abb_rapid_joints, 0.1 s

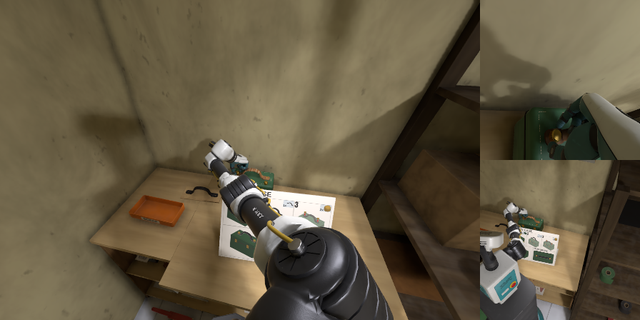R joints 49 32 27 -17 -72 81, 475 -662 946, 0 0 -100, -18 -98 0, 13, tips 15 27 124, 16 67 125, 7 43 73, -10 40 66, -22 39 59. Torso joints 451. Base. Head -54 37. Camera 43 -77 1568, 46 -65 -60, -81 -58 0
MoveAbsJ [49.1,31.9,26.8,-16.6,-71.9,80.8], vmax, fine, tool0;
g_MoveTo 13.0;
Set_thumb [15.4,27.1,123.9];
Set_index [15.6,66.8,125.4];
Set_middle [6.7,43.3,73.5];
Set_ring [-10.0,40.4,66.2];
Set_little [-21.6,39.0,59.3];
Set_torso [451.3];
Set_base [0.0,0.0,0.0];
Set_head [-54.5,36.7];

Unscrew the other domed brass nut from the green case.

MoveAbsJ [49.0,31.9,26.9,-16.6,-71.9,80.7], vmax, fine, tool0;
g_MoveTo 7.9;
Set_thumb [15.4,29.0,123.9];
Set_index [15.6,63.3,125.4];
Set_middle [6.6,43.5,73.2];
Set_ring [-10.0,40.4,66.3];
Set_little [-21.1,39.1,59.5];
Set_base [0.1,0.0,0.0];
